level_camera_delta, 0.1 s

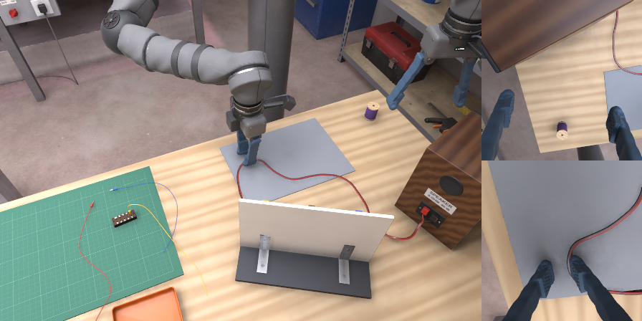R 3 692 591, -2 100 3, 39 4 -92, 22. L 376 517 584, 0 100 0, -100 0 -4, 124. Camera 710, -1 77 64, 100 2 0

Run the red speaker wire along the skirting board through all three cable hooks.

R511501537502501500499 L500500500
